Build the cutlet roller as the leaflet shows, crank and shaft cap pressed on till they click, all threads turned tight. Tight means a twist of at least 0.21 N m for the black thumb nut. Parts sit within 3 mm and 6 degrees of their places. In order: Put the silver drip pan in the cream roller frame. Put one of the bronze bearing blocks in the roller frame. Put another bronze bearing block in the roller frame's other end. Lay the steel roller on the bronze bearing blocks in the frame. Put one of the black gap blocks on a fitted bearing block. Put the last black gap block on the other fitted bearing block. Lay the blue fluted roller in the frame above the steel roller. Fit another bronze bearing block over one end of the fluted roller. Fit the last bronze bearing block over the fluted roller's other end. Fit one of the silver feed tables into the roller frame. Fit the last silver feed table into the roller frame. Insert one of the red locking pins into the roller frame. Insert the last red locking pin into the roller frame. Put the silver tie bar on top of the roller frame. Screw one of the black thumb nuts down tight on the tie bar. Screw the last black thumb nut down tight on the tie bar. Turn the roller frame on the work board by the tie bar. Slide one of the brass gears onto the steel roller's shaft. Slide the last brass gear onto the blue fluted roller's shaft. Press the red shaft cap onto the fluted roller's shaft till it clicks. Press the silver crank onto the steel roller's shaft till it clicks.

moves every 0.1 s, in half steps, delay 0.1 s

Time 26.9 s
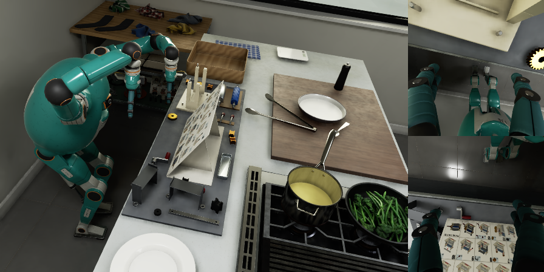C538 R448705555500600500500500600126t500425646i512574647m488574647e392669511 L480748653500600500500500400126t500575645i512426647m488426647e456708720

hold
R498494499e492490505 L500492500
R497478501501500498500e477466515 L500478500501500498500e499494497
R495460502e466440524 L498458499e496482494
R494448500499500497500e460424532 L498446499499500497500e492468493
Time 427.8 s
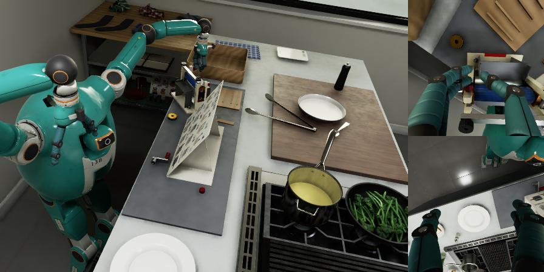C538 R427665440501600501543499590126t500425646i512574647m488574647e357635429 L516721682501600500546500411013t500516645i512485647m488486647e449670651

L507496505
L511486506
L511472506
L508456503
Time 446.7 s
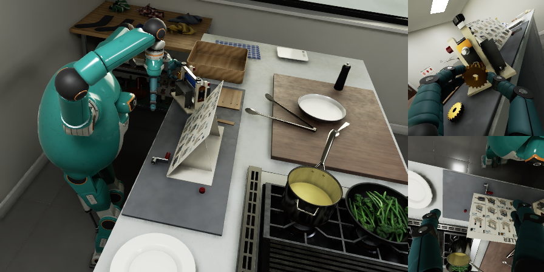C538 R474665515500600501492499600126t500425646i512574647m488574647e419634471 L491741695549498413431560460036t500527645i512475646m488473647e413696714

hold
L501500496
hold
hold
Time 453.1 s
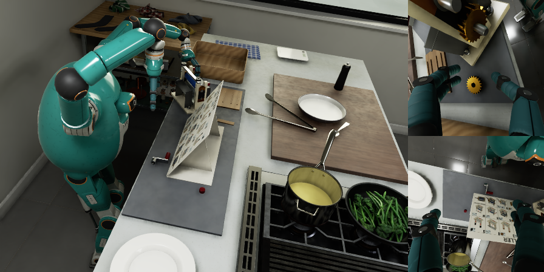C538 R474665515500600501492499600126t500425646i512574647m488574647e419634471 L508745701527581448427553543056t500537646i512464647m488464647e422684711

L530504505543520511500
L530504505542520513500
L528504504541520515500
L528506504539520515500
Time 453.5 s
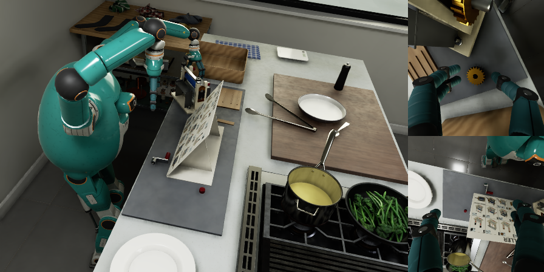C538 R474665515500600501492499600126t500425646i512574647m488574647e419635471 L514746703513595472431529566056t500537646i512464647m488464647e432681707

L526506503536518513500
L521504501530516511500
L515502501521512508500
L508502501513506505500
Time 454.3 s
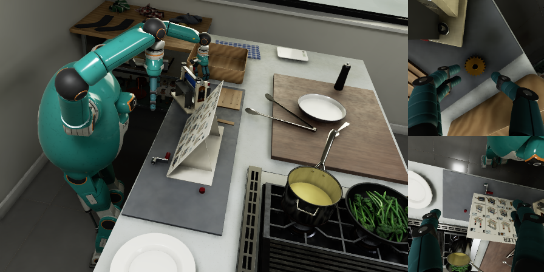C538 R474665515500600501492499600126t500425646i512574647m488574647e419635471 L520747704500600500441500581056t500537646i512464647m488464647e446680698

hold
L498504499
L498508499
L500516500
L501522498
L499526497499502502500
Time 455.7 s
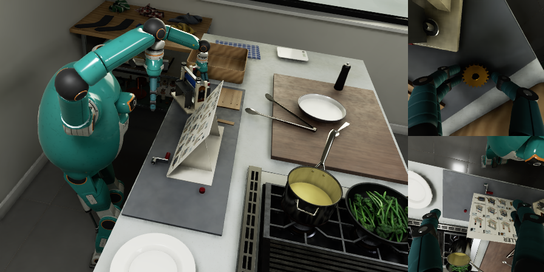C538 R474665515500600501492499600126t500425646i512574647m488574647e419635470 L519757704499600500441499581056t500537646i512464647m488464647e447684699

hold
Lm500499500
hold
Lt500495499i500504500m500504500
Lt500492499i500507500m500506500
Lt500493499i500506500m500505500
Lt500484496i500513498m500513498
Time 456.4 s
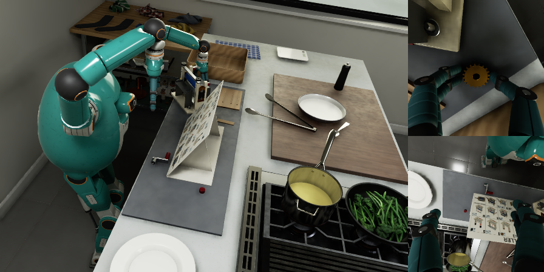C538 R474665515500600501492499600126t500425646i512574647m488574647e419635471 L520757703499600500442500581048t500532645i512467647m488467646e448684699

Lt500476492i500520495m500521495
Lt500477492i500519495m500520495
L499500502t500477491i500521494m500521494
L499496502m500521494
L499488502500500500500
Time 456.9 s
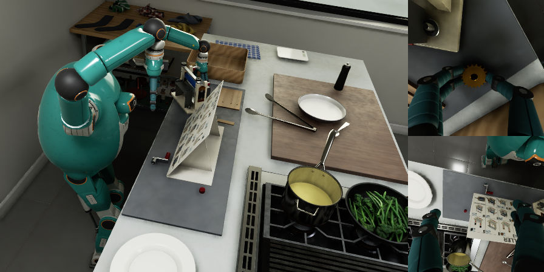C538 R474665515500600501492499600126t500425646i512574647m488574647e419635471 L520757703499600500442499581036t500525644i512472646m488472646e448684699

L498478499496498499500t500478492m500520495
L494470498492494497500
L489468500487486495500t500479492i500519495m500519495
L485468501479478492500t500479493i500518495m500518495
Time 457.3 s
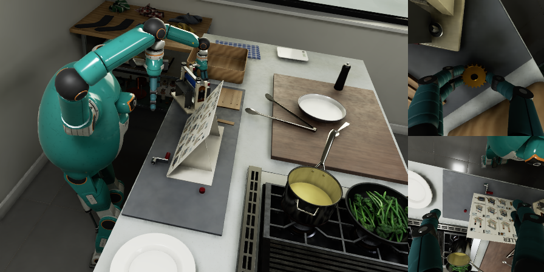C538 R474665515500600501492499600126t500425646i512574647m488574647e419635470 L519754704500600498440502580036t500525644i512473646m488472646e446683699

L478474501471472492500t500480493i500517495
L475478499466468489500t500481494i500516496m500517496
L472482500463466491500t500482494m500516496
L472482500460466492500i500515496
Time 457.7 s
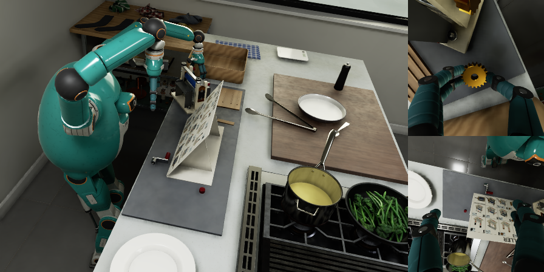C538 R474665515500600501492499600126t500425646i512574647m488574647e419635470 L515748703509597479426521565036t500525644i512473646m488473646e437681705

L472482500460466494500t500482494i500514496m500515496
L472482500459468496500t500483494m500514496
L470484500458470497500t500484495i500513497
L472484500458470499500m500513497
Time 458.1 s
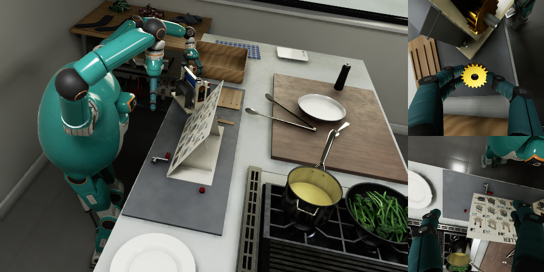C538 R474665515500600501492499600126t500425646i512574647m488574647e419635470 L509744702522587455415540535036t500526644i512473646m488473646e426682709

L473484499456472503500
L473484499454474504500
L473484499454476504500
L472484500453478506500t500485495i500512497
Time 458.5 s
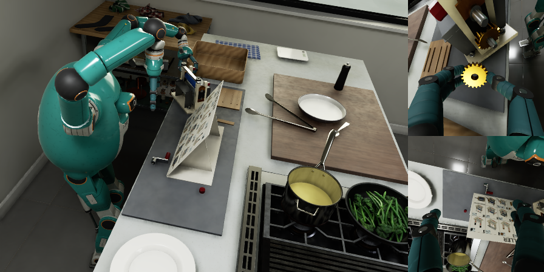C538 R474665515500600501492499600126t500425646i512574647m488574647e419635470 L503740702532569435411545503036t500526645i512473646m488473646e418683712

L473484499452480508500m500512497
L473484499452482508500
L473484499452484510500
L474484497451486512500
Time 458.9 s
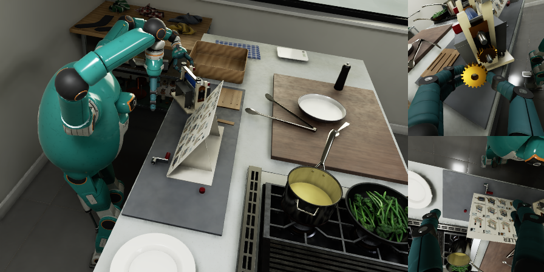C538 R474665515500600501492499600126t500425646i512574647m488574647e419635470 L498736701541545421410536474036t500526645i512473646m488473646e413685713

L475486497451490512500
L474486497451492512500
L476488495455492511500
L480488497460494509500e500506500
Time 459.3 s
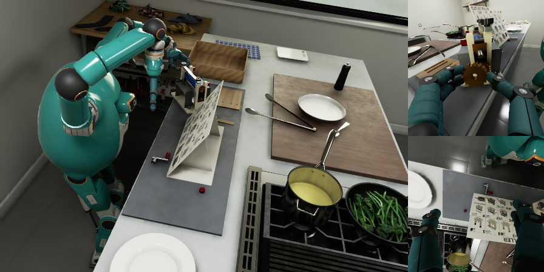C538 R474665515500600501492499600126t500425646i512574647m488574647e419635470 L492732701545518413411515457036t500526645i512473646m488473646e411688714

L486492497473496505500
L494494498484498503500
L496500499
L498498499497500501500
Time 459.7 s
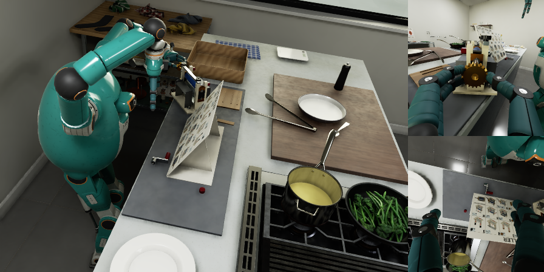C538 R474665515500600501492499600126t500425646i512574647m488574647e419634471 L489730700548501412412501452036t500526645i512473646m488473646e411689714

hold
hold
hold
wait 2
L501498496496502505500
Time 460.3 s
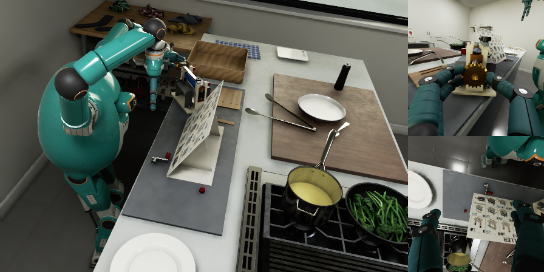C538 R474665515500600501492499600126t500425646i512574647m488574647e419634471 L489729700548500412412500452036t500526645i512473646m488473646e411689714

L501498492493502508500
L506498485493502508500
L509498482495502507500
L509498480
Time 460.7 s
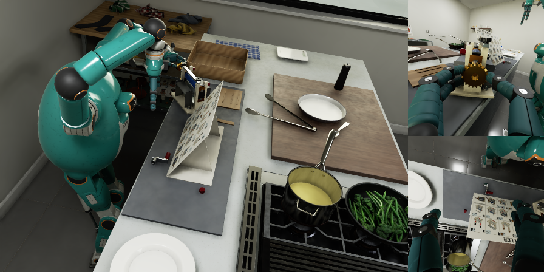C538 R474665515500600501492499600126t500425646i512574647m488574647e419634471 L489729698547499412412494453036t500526645i512473646m488473646e411689714

L509498480
L509498480
L511498481
L507500486
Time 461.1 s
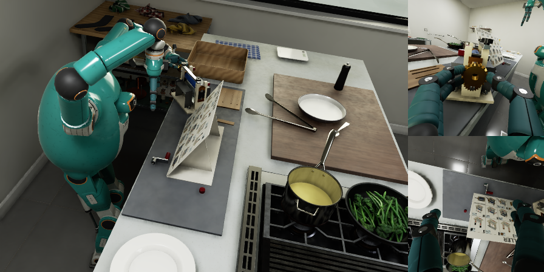C538 R474665515500600501492499600126t500425646i512574647m488574647e419634471 L491729694546499411411492454036t500526645i512473646m488473646e412689714

L505500491
L502500494
hold
hold
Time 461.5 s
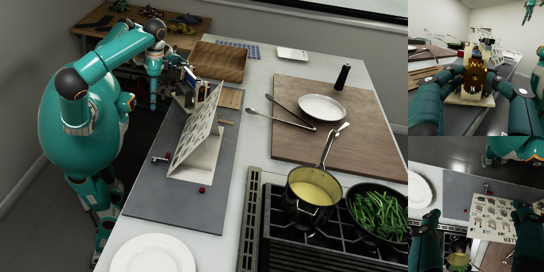C538 R474665515500600501492499600126t500425646i512574647m488574647e419634471 L493729692546499411411493454036t500526645i512473646m488473646e412688714

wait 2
L503500499
L503498497
L505498493
L503500491499498502500
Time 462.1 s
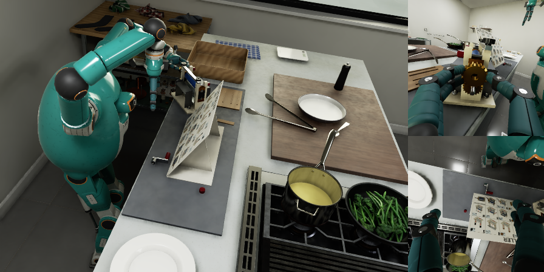C538 R474665515500600501492499600126t500425646i512574647m488574647e419634471 L493729691546499411412493454036t500526645i512473646m488473646e412688714

L506500489
L505498491
L503498492
L502498494
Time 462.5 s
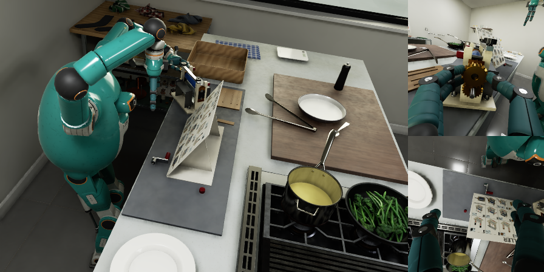C538 R474665515500600501492499600126t500425646i512574647m488574647e419634471 L494729689547499412412491453036t500526645i512473646m488473646e412688714

hold
hold
hold
L504500495
L505500491
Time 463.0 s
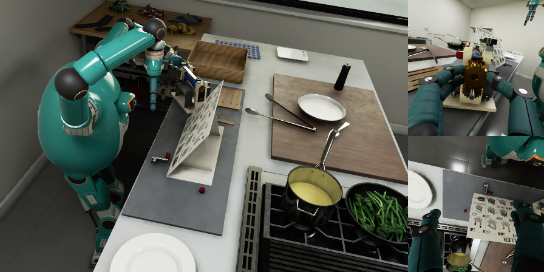C538 R474665515500600501492499600126t500425646i512574647m488574647e419634471 L494729689547499412412492453036t500526645i512473646m488473646e412688714

L507498486
L509498482
L507498486
L505498491
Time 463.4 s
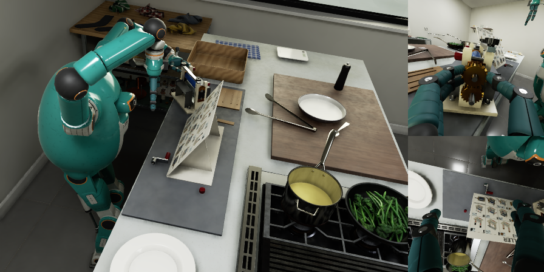C538 R474665515500600501492499600126t500425646i512574647m488574647e419634471 L496729686547499412412492453036t500526645i512473646m488473646e412688714

hold
hold
hold
L501500498t500492498i500506499m500506499
Lt500499500i500501500m500501500
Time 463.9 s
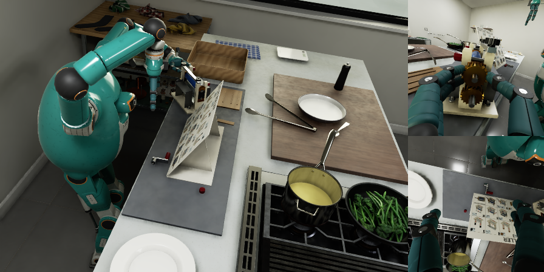C538 R474665515500600501492499600126t500425646i512574647m488574647e419634471 L497729685547499412412492453036t500526645i512473646m488473646e412688714

Lt500502500i500499500m500499500
Lt500503500i500497500m500497500
Lt500503500i500496500m500496500
Lt500506500i500494500m500494500
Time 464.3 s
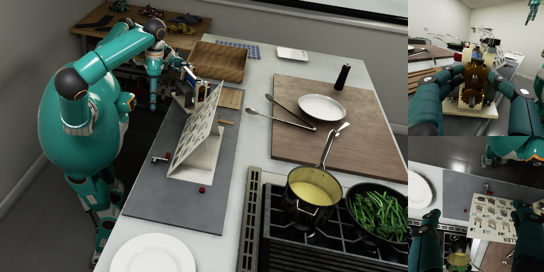C538 R474665515500600501492499600126t500425646i512574647m488574647e419634471 L497729685547499412412492453042t500529645i512471647m488470647e412688714

Lt500506500
Lm500497500
Lm500499500
Li500499500
L495500507t500501501
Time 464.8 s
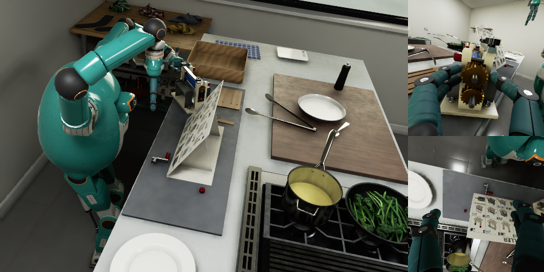C538 R474665515500600501492499600126t500425646i512574647m488574647e419634471 L497729685547499412412492453053t500535645i512466647m488465647e412688714

L491500518
L484500532
L475500546
L472500547
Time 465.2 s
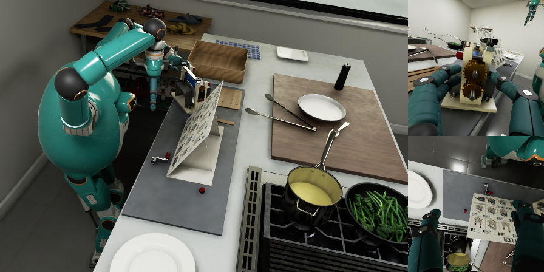C538 R474665515500600501492499600126t500425646i512574647m488574647e419634471 L494729690547499412412492453054t500536646i512465647m488465647e412688714

L479500539
L487500523
L495500509
hold
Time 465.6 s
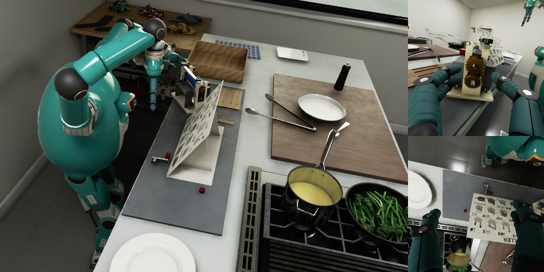C538 R474665515500600501492499600126t500425646i512574647m488574647e419634471 L490729697547499412412492453054t500536646i512465647m488465647e411689714

hold
hold
L500486500t500491500i500508500m500508500
L500468500t500496500i500502500m500502500
L500444500503500497500t500488497i500509498m500509498
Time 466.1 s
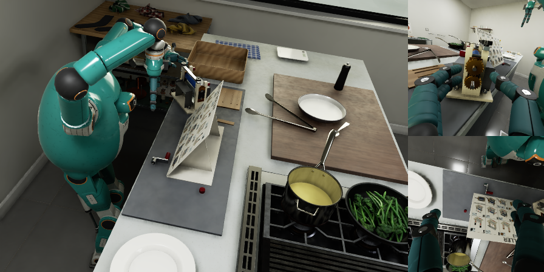C538 R474665515500600501492499600126t500425646i512574647m488574647e419634471 L490727697547499412412492453047t500532646i512469647m488468647e411688714

L502428501508500495500t500494500i500505500m500505500
L502414501518500492500
L500410500526500486500i500503501m500503501
L500414500537498480500t500492498i500506499m500507499
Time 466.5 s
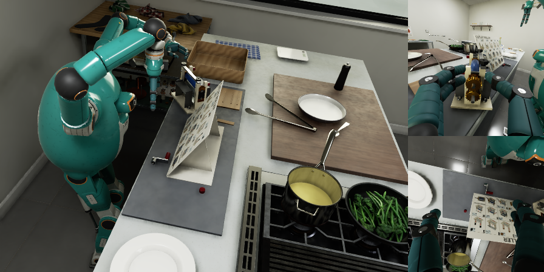C538 R474665515500600501492499600126t500425646i512574647m488574647e419634471 L490711697547505412412501453035t500525646i512474646m488473647e405681713

L500422500545498476500t500500499i500502500m500502500
L500426500548500475500t500502500
L501432496549502476500t500504501
L502448488549506476500
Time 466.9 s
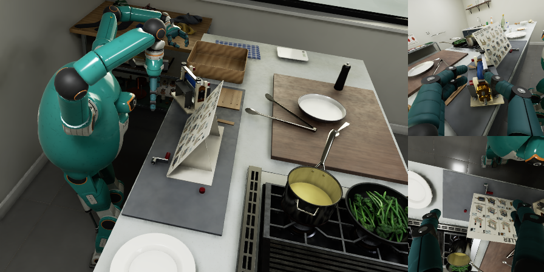C538 R474665515500600501492499600126t500425646i512574647m488574647e419634471 L490695697550525417415531458031t500524645i512477646m488477646e396673711

L503466475549508477500
L504486461549510477500
L503502450550514480500
L504516442549516482500
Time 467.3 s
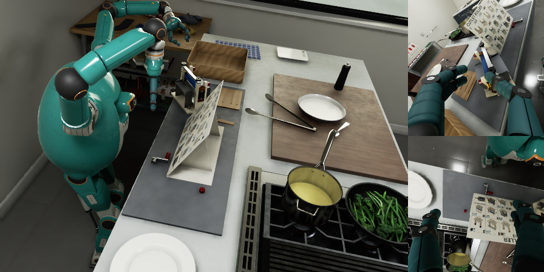C538 R474665515500600501492499600126t500425646i512574647m488574647e419634471 L491689690551546428421557480032t500525645i512477646m488476647e391669709

L506524438549518482500e492500499
L505526436549520484500
L505526436550522486500
L505528436548524490500
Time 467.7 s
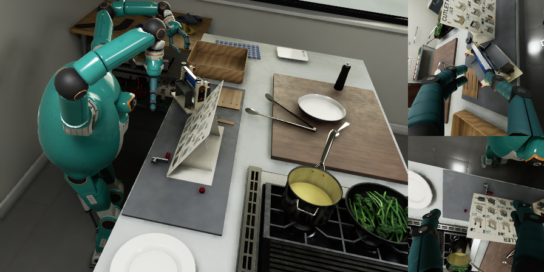C538 R474665515500600501492499600126t500425646i512574647m488574647e419634471 L492695677549564441428568514032t500525645i512477646m488476647e389669709

L505528434548526490500
L507528434548528492500
L506526436547528494500
L506526436546530496500
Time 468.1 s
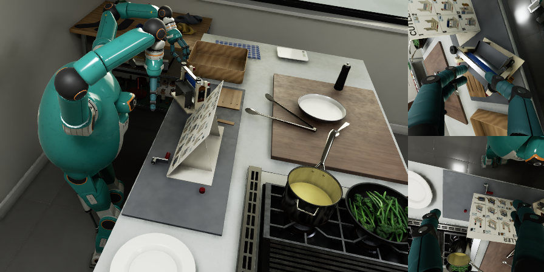C538 R474665515500600501492499600126t500425646i512574647m488574647e419634471 L493702663544580459439560552032t500525645i512477647m488476647e396670710

L505526436546532498500
L507528434544532501500
L507528434544534503500
L507528434543534505500e611506471
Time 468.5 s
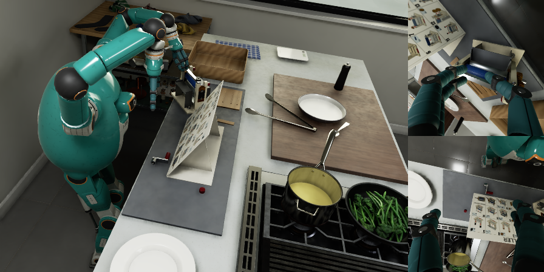C538 R474665515500600501492499600126t500425646i512574647m488574647e419634471 L494708650537590478456538581032t500525645i512477647m488476647e415673710

L505528434540534506500
L504524442536532507500
L505522451531528507500
L502516465523520506500
